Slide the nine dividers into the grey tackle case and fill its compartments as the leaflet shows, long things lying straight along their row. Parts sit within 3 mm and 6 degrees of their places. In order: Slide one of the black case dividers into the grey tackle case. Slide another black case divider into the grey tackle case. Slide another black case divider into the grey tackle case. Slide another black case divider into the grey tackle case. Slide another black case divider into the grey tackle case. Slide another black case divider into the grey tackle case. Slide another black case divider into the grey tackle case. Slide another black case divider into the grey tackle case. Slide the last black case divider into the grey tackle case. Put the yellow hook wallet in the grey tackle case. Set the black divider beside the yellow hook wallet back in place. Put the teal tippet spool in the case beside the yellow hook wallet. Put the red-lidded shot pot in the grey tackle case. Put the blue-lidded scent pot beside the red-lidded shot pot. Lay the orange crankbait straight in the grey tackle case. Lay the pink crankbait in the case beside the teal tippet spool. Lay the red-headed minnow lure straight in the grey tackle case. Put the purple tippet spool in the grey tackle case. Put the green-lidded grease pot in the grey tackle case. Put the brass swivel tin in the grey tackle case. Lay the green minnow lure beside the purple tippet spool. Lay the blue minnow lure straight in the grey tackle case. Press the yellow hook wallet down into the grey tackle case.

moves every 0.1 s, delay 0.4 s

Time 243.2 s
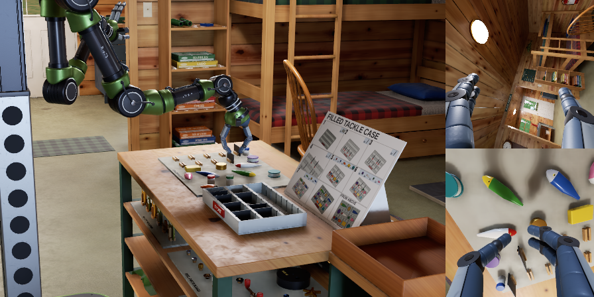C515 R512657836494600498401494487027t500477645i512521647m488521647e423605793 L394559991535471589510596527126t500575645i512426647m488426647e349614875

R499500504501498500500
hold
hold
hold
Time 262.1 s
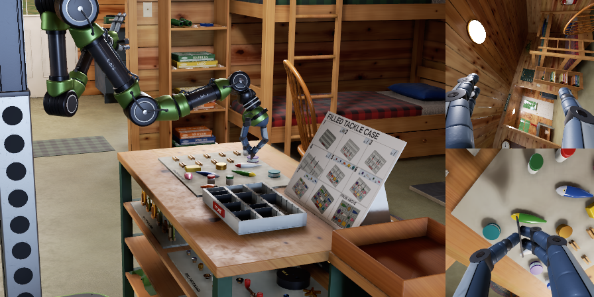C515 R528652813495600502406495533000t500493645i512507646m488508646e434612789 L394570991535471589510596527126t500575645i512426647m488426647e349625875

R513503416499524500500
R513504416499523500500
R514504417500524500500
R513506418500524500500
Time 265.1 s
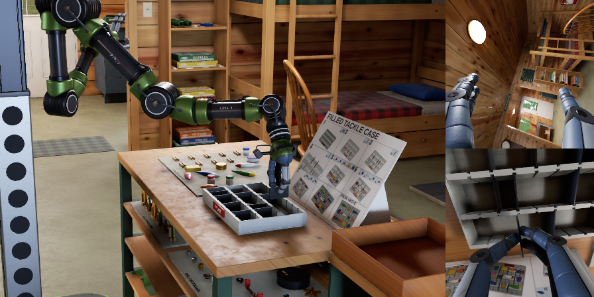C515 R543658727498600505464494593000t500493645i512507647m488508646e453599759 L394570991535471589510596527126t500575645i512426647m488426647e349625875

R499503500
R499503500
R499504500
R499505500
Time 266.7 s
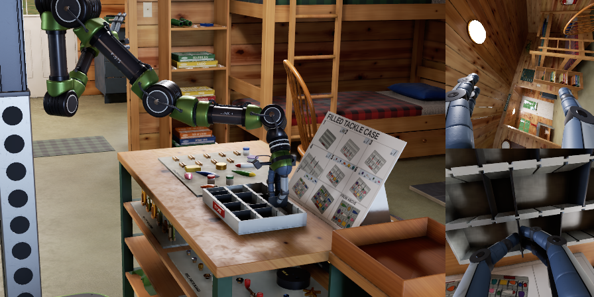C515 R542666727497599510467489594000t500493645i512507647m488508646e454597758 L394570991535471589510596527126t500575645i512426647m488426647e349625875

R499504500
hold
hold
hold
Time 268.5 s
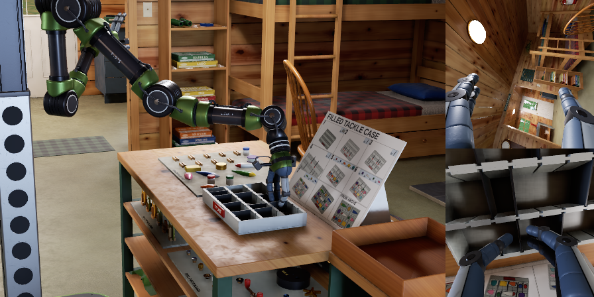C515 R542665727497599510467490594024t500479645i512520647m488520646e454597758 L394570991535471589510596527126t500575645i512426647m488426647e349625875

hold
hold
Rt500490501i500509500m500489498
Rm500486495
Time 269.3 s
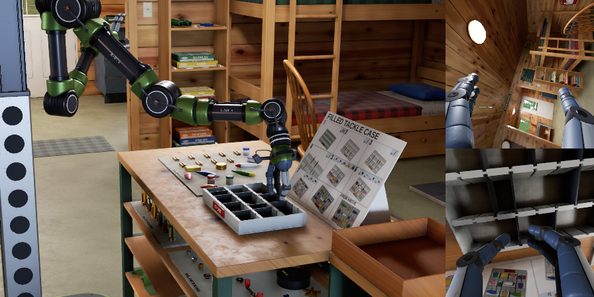C515 R542661727497599510467490594028t500476645i512523647m488519646e454597758 L394570991535471589510596527126t500575645i512426647m488426647e349625875

Rm500488492
Rm500488491
Rm500489491
Rm500490490
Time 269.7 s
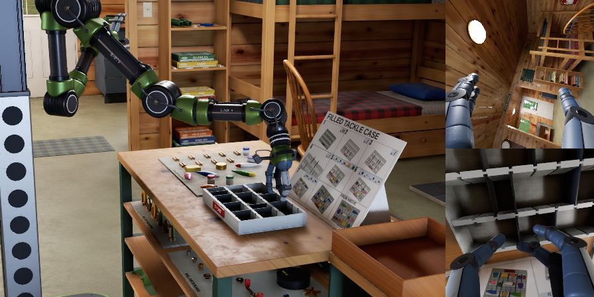C515 R542661727497599510467490594030t500468645i512531647m488499638e454597758 L394570991535471589510596527126t500575645i512426647m488426647e349625875

Rm500492491
Rm500494492
Rm500497493
Rm500498494
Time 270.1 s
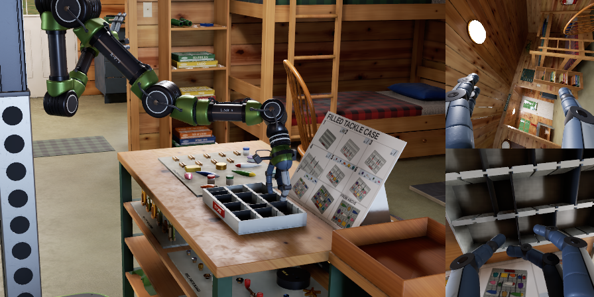C515 R542661727497599510467490594023t500468645i512531647m488485628e454597758 L394570991535471589510596527126t500575645i512426647m488426647e349625875

R496497504500504500500m500499495
R491495512500512500500m500499495
R483492523499523500500m500499495
R475491534499535500500m500499495
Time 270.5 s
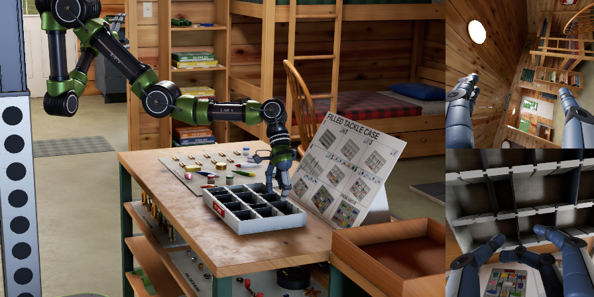C515 R542661727497599510467490594020t500468645i512531647m488479617e454597758 L394570991535471589510596527126t500575645i512426647m488426647e349625875

R469491544499544500500m500500495
R465491550499550500500m500500495
R463492553500551495500m500500495
R461493554502548486500m500500495
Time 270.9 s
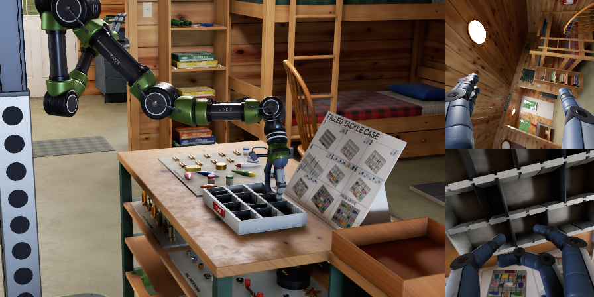C515 R540660730498599510477490597019t500468645i512531647m488478612e453599760 L394570991535471589510596527126t500575645i512426647m488426647e349625875

R459495554504545476500m500500495
R457496554508542468500m500501495
R457496554515543466500m500501495
R457497553523547469500
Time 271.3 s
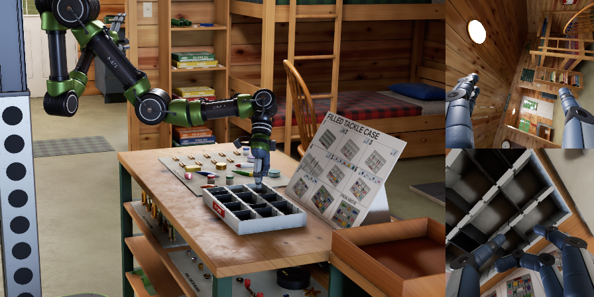C515 R531658745505600509527490596019t500468645i512531647m488477606e447605767 L394570991535471589510596527126t500575645i512426647m488426647e349625875

R462498549528548476500
R469499541529545486500
R475500533528540493500
R479500529527537497500
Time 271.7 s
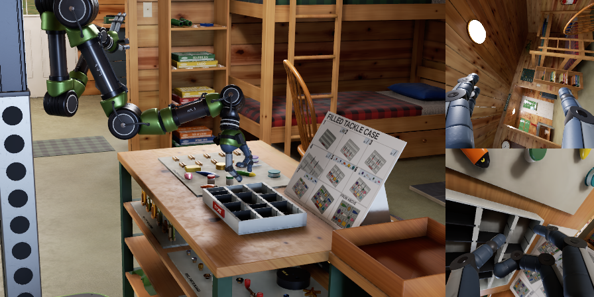C515 R519656762539592504563470572020t500468645i512531647m488478599e424618773 L394570991535471589510596527126t500575645i512426647m488426647e349625875

R480500527526535501500
R481499527525534505500
R481499526524534509500
R482500526524533512500
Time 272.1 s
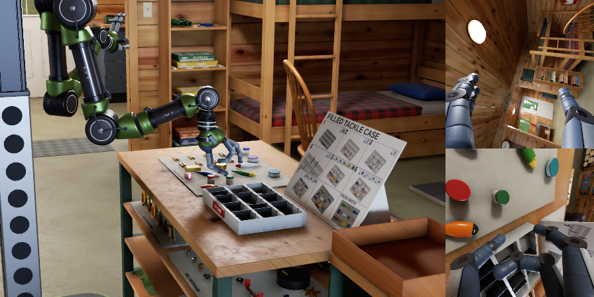C515 R509655777560580504577441521020t500468645i512531647m488478598e406624774 L394570991535471589510596527126t500575645i512426647m488426647e349625876

R479501531523536517500
R475502539523540525500
R470503547520542532500
R467504551513540536500
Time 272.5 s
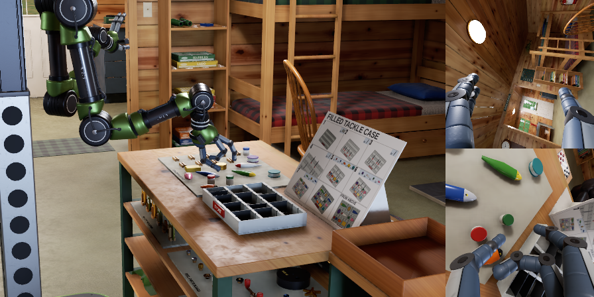C515 R502655787558582502578446468020t500468645i512531647m488478598e401624774 L394570991535471589510596527126t500575645i512426647m488426647e349625876

R466504553507537534500
R465505554502537529500
R465506553501540521500
R465507552501544512500
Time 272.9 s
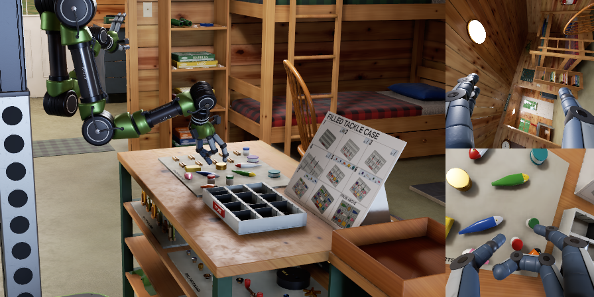C515 R495656797539592502567473431020t500468645i512531647m488478598e403624775 L394570991535471589510596527126t500575645i512426647m488426647e349625876

R467508546502543505500
R473507537502537501500
R481506525502527499500
R490504514
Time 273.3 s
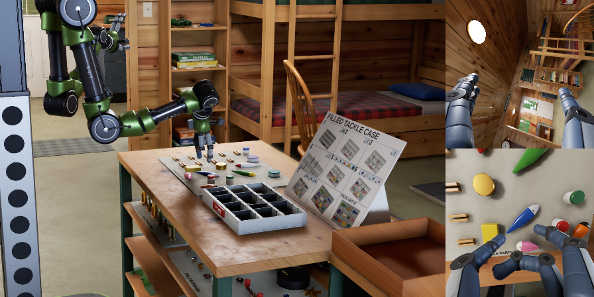C515 R482659816504600497531496405020t500468645i512531647m488478598e406624778 L394570991535471589510596527126t500575645i512426647m488426647e349625876

hold
hold
R499500499
R499500499500500500500
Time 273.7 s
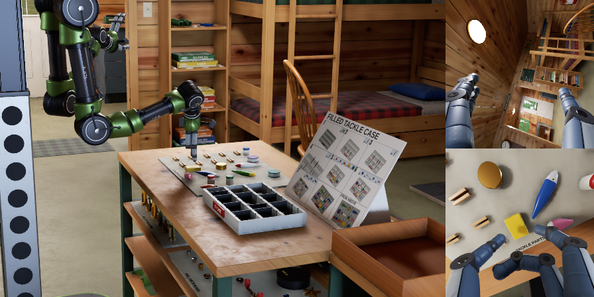C515 R474661828500600497493497400020t500468645i512531647m488478598e397625777 L394570991535471589511596527126t500575645i512426647m488426647e349625876

hold
hold
hold
hold
hold
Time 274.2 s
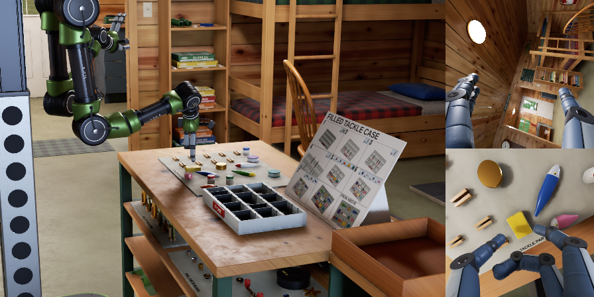C515 R474662829501600498489498401020t500468645i512531647m488478598e396625776 L394570991535471589510596527126t500575645i512426647m488426647e349625876

hold
R500500498
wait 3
R499499499
hold
hold
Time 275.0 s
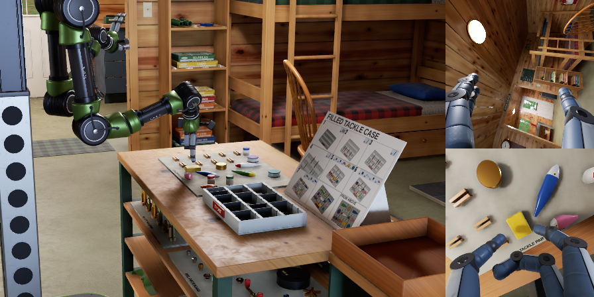C515 R474662829501600497489498401020t500468645i512531647m488478598e396625776 L394570991535471589510596527126t500575645i512426647m488426647e349625876

R499506499
R498513499500499500500
R498520499500498500500
R497521499
R498520499500498500500
R498517499
R498512499
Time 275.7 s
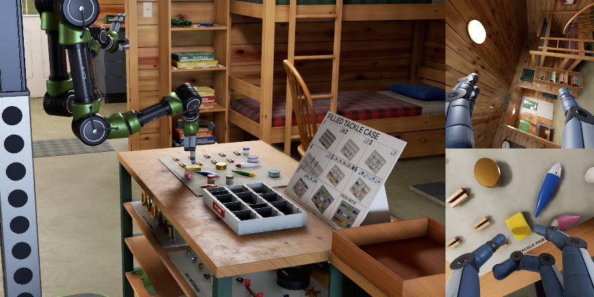C515 R474664829501600497490497401020t500468645i512531647m488478598e395625776 L394570991535471589510596527126t500575645i512426647m488426647e349625876

R499507499
R499504499
hold
hold
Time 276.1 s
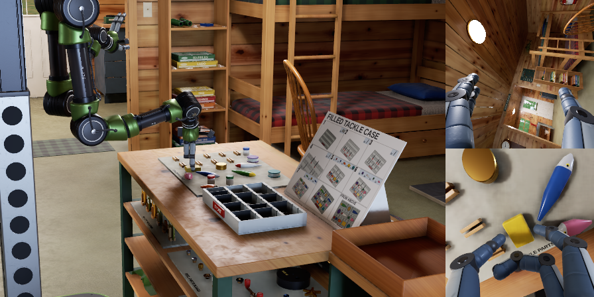C515 R473670829500600497492497400020t500468645i512531647m488478598e394625776 L394570991535471589510596527126t500575645i512426647m488426647e349625876

R499500499t500500501
R499498499t500499501
R499496499
R499496499
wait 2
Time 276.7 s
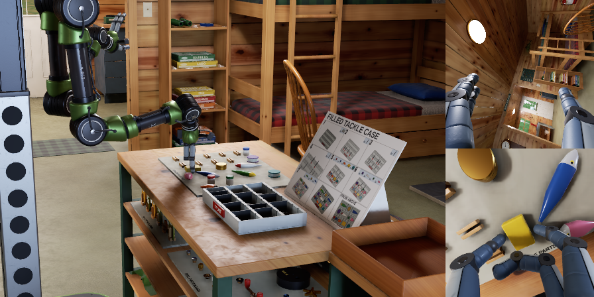C515 R473672829501600498492498400019t500468645i512531647m488478598e394625776 L394570991535471589510596527126t500575645i512426647m488426647e349625876

Rt500501500
hold
R500499499
hold
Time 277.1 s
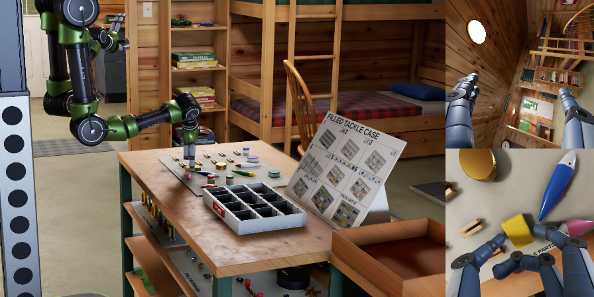C515 R473671829500600497492497400020t500467646i512531647m488478598e394625776 L394570991535471589510596527126t500575645i512426647m488426647e349625876

Rt500507500i500495500
hold
Rt500507500i500495500
Ri500495500
Ri500495500
Rt500502499i500495499
Rt500502498i500494498
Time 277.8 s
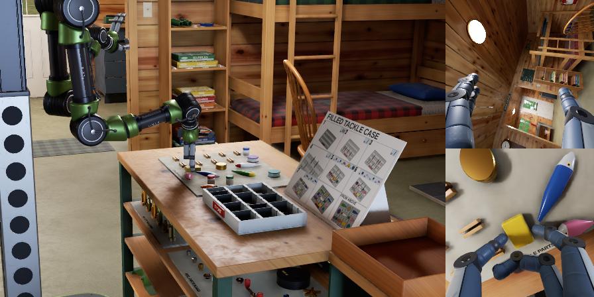C515 R473671829500600497492497400013t500473646i512528647m488478598e394625776 L394570991535471589510596527126t500575645i512426647m488426647e349625876

Ri500493498
Rt500503498
Rt500504499
Rt500505500
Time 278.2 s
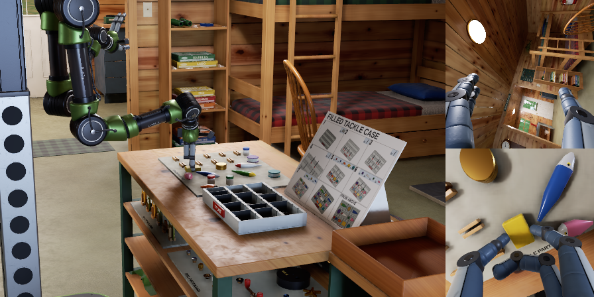C515 R473671829500600497492497400009t500475646i512524647m488478598e394625776 L394570991535471589510596527126t500575645i512426647m488426647e349625876

hold
hold
hold
R499496499
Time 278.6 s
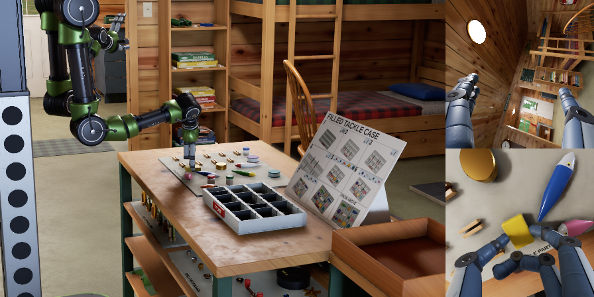C515 R473671829500600497492497400009t500475645i512523647m488478598e394625776 L394570991535471589510596527126t500575645i512426647m488426647e349625876

R499493499
R499488499
R499485500
R499479500
R500476498
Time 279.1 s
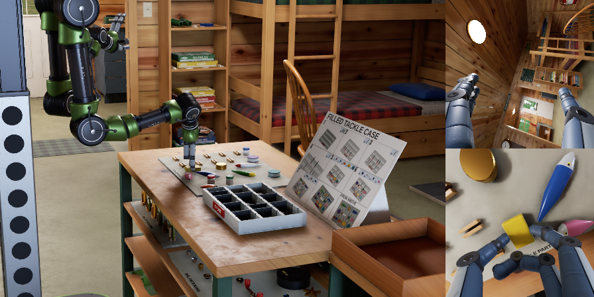C515 R473671829500600497492497400009t500475646i512524647m488478598e394625776 L394570991535471589510596527126t500575645i512426647m488426647e349625876

R504477488500504500500
R508482475500509500500
R514486456500516500500
R519488441500521500500
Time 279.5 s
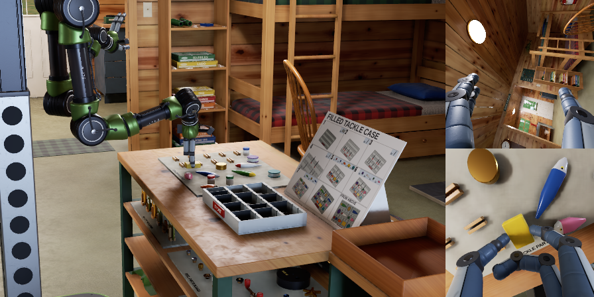C515 R473666829501600497492497400009t500475646i512524647m488478598e394625776 L394570991535471589510596527126t500575645i512426647m488426647e349625876

R523489430500526500500
R526490424500528500500
R527491421499529500500
R527493420499530500500
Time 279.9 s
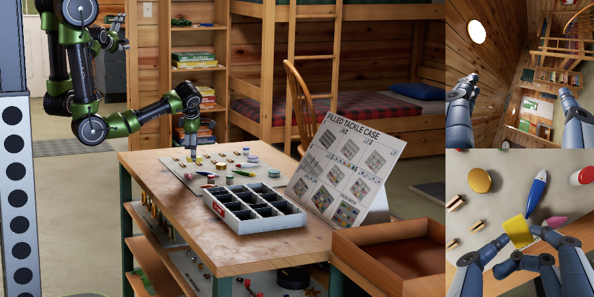C515 R475660823500600498484498401009t500475646i512524647m488478598e395625775 L394570991535471589510596527126t500575645i512426647m488426647e349625876

R527494419499530500500
R527496419499530500500
R527497419499530500500
R527499419499530500500
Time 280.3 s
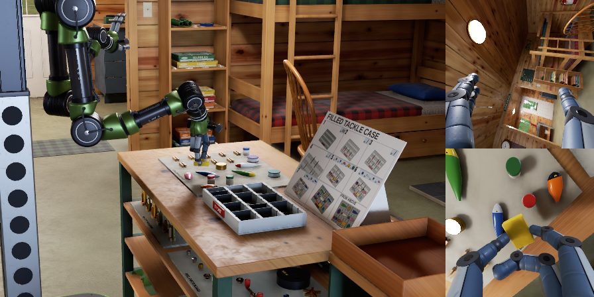C515 R482657803499600498460498408009t500475646i512524647m488478598e394625774 L394570991535471589510596527126t500575645i512426647m488426647e349625876

R527501419499530500500
R527503419499530499500
R528505419499530499500
R527506420499530500500
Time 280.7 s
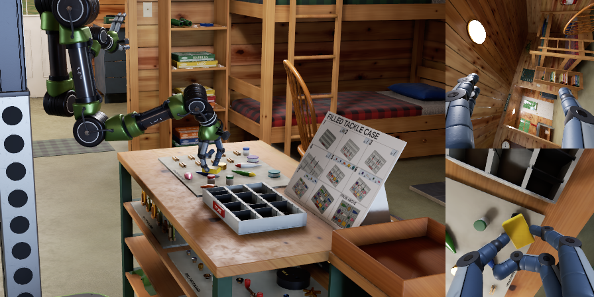C515 R492655774498600499429498429009t500475646i512524647m488478598e399625772 L394570991535471589510596527126t500575645i512426647m488426647e349625876

R526507422499529500500
R525508426499528500500
R521509437498524499500
R517509451498518499500
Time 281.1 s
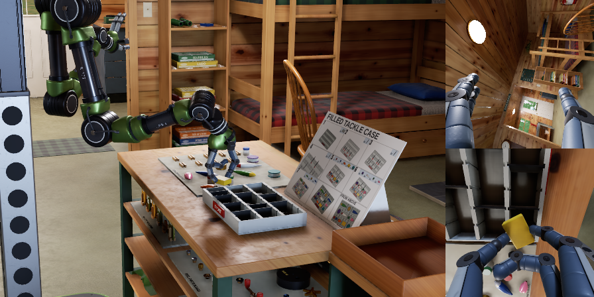C515 R501656748498600500410498457009t500475646i512524647m488478598e407623767 L394570991535471589510596527126t500575645i512426647m488426647e349625876

R510506470498511499500
hold
R501500495
hold
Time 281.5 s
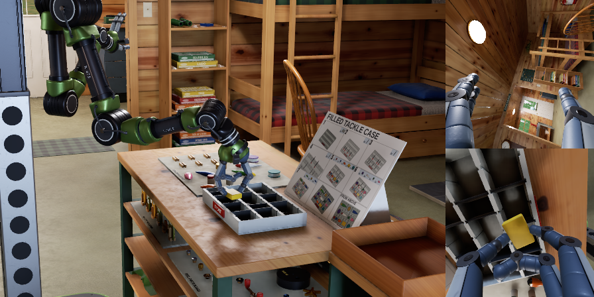C515 R509659724497600500401497486009t500475646i512524647m488478598e417620759 L394570991535471589510596527126t500575645i512426647m488426647e349625876

hold
R499499500500500500500
hold
hold
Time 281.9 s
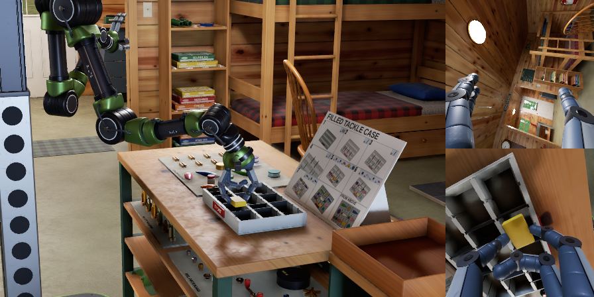C515 R511661717498600499400498496009t500475646i512524647m488478598e420618756 L394570991535471589510596527126t500575645i512426647m488426647e349625876

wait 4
R499499501
hold
hold
R498503503500501500500
R497506504500502499500
R497509504
R498510502
R499507501
hold
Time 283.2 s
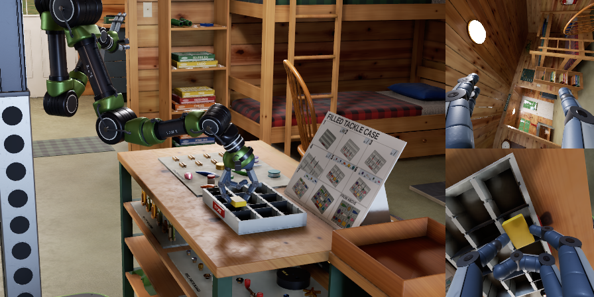C515 R512661717498600499400498496009t500475646i512524647m488478598e420618756 L394570991535471589510596527126t500575645i512426647m488426647e349625876

hold
Rt500501500i500495500
Rt500501499i500495499
Rt500502499i500494499
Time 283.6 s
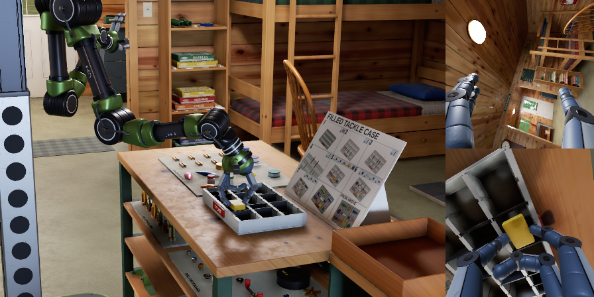C515 R511664718498600499400498498009t500475646i512524647m488478598e419619757 L394570991535471589510596527126t500575645i512426647m488426647e349625876

Rt500495500i500503500
Rt500494500i500503499
Rt500493501
Rt500491501i500503499
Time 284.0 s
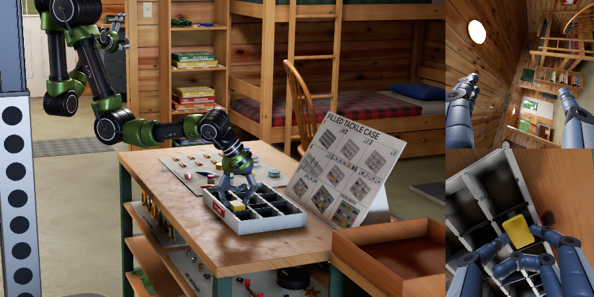C515 R511664718499600499400499498009t500475646i512524647m488478598e419619757 L394570991535471589510596527126t500575645i512426647m488426647e349625876

Rt500490502i500505501
Ri500506501
Ri500507501
hold
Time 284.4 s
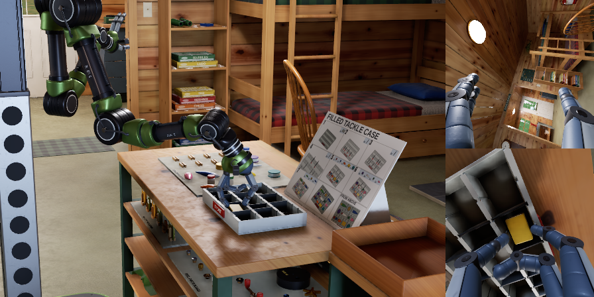C515 R511664718498600499400498498011t500474645i512526647m488478598e418619758 L394570991535471589510596527126t500575645i512426647m488426647e349625876

Rt500490502i500507501
Ri500507501
hold
R501501500
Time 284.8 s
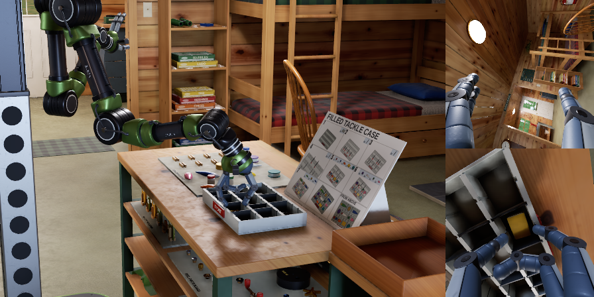C515 R511664718498600499400498498014t500473645i512530647m488478598e418619757 L394570991535471589510596527126t500575645i512426647m488426647e349625876

hold
hold
R501499500t500487500i500495500
R501497500t500486500i500493500
R501494500t500486499i500492499
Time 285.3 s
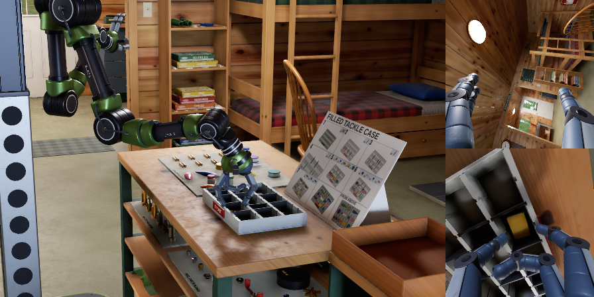C515 R510664718498600499400498498017t500472646i512535647m488478598e418619758 L394570991535471589511596527126t500575645i512426647m488426647e349625876

R500492500t500490499i500498500
R499491500t500502500i500502500
Rt500507501i500504500
hold
Rt500505500
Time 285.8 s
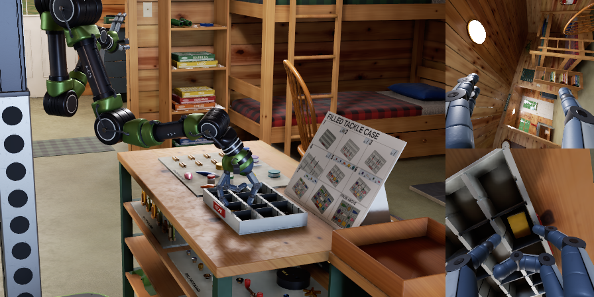C515 R511663718498600499400498498027t500459645i512529647m488478598e419619758 L394570991535471589510596527126t500575645i512426647m488426647e349625876

hold
hold
R498499501
hold
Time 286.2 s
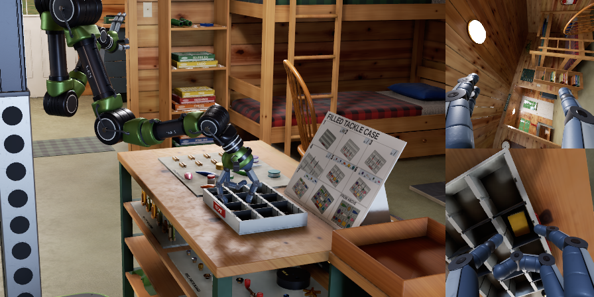C515 R511661718498600499400498498024t500464646i512532647m488478598e419619757 L394570991535471589510596527126t500575645i512426647m488426647e349625876

hold
R498499500
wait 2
Rt500486500i500513500m500502508
Rt500479500i500515500m500505510
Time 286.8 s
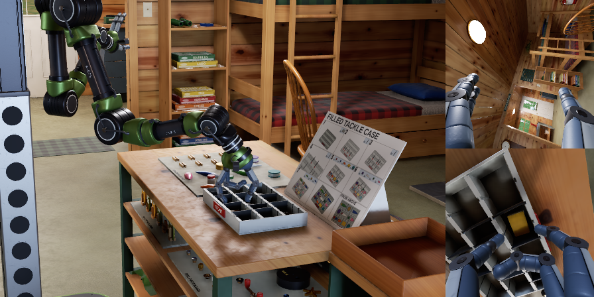C515 R511661718498600499400498498023t500466646i512532647m488478598e419619758 L394570991535471589510596527126t500575645i512426647m488426647e349625876

Rt500483500i500516500m500506510
Rt500481498i500516499m500506510
Rt500479496i500516498m500507510
Rt500481496i500516498m500508510
Rt500485496i500516496m500508509
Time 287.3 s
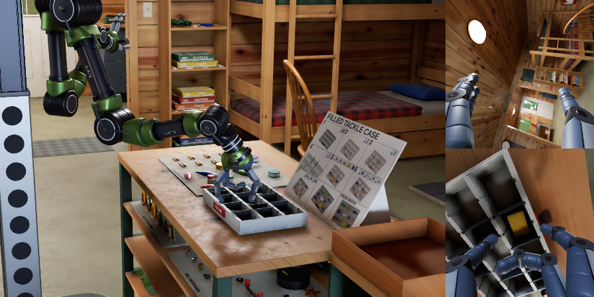C515 R511661718498600499400498498044t500451646i512544647m488481605e418619758 L394570991535471589510596527126t500575645i512426647m488426647e349625876

Rt500489497i500515496m500509509
Rt500490497i500515495m500510508
Rt500492497i500511496m500510508
Rt500492497i500509497m500511508
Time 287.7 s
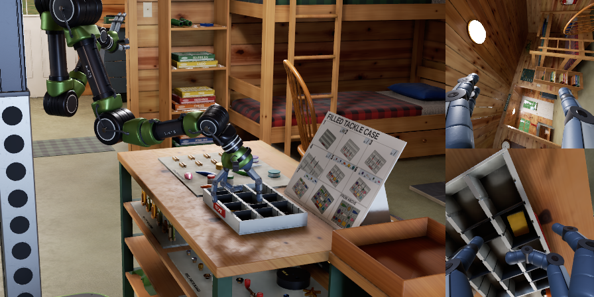C515 R511661718498600499400498498080t500429642i512562646m488489617e418619758 L394570991535471589510596527126t500575645i512426647m488426647e349625876

Rt500493497i500507498m500511507
Rt500493497i500505498m500512506
Rt500494497i500505498m500512506
R501499501500499500500t500494497i500505498m500513505
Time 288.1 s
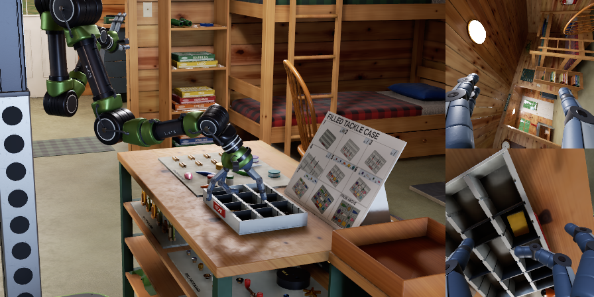C515 R511661718498600499400498498106t500417639i512579641m488500627e418619758 L394570991535471589510596527126t500575645i512426647m488426647e349625876

R504499502500498499500t500494497m500513505
R510498504500496498500t500494496i500504498m500513504
R515498505500493497500t500493495i500504498m500514503
R520498506501491496500t500493494m500514503
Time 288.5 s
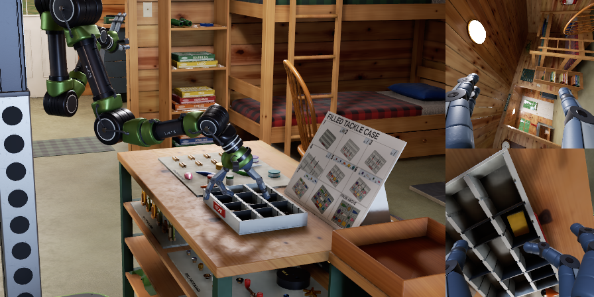C515 R511661718498600499400498498124t500408635i512586638m488514635e418619758 L394570991535471589510596527126t500575645i512426647m488426647e349625876

R522499507501490495500i500503499m500514502
R523498507502490495500t500497497i500503499m500514501
R524498508501490495500i500503499m500515501
R524498508502490495500i500504498m500515500
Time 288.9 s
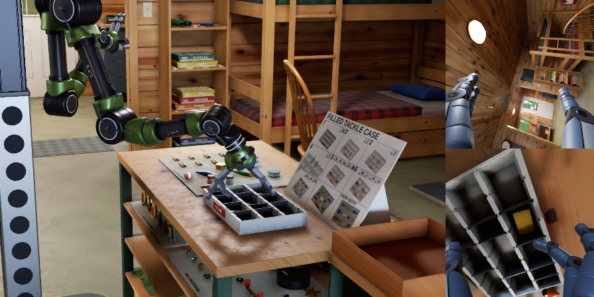C515 R514661719500600499400500493126t500400630i512591636m488530640e420619757 L394570991535471589510596527126t500575645i512426647m488426647e349625876

R525498508501490495500i500504497m500515499
R524498508501490495500i500505497m500514498
R523498507501490495500i500504497m500511499
R520498507501491495500i500504497m500508499
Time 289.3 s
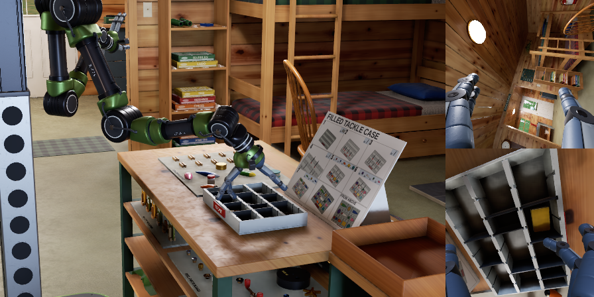C515 R521661721504600501402505483126t500396626i512594635m488545642e424617756 L394570991535471589510596527126t500575645i512426647m488426647e349625876

R517498505501492496500m500506500
R511500504501494497500m500505500
R506502502m500505500
Rm500505500
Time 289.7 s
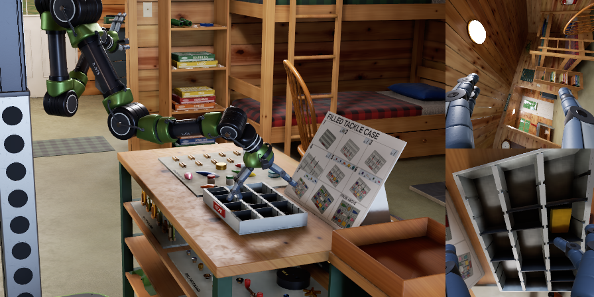C515 R530661724510599503405510471126t500396626i512600631m488563641e429614754 L394570991535471589510596527126t500575645i512426647m488426647e349625876

R499502500m500505500
Rm500505500
Rm500505499
Rm500505499
